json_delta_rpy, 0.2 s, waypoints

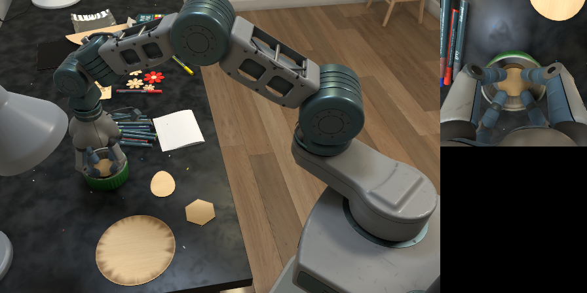R 671 172 47, 0 0 -100, -9 100 0, 38, tips 0 -28 158, 29 0 157, 0 29 158, -29 0 157. Camera 76 542 760, 39 -58 -71, -82 -57 1

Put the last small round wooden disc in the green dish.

{"arm": {"position": {"x": -0.1, "y": -0.2, "z": 0.0}, "rotation": {"roll": 0.0, "pitch": -0.1, "yaw": 0.0}, "grip": 0.15, "thumb": {"thumb_x": 0.0, "thumb_y": 4.0, "thumb_z": -2.5}, "index": {"index_x": -6.5, "index_y": 0.0, "index_z": -3.0}, "middle": {"middle_x": 0.0, "middle_y": -7.5, "middle_z": -4.0}, "ring": {"ring_x": 6.0, "ring_y": 0.0, "ring_z": -3.0}}}
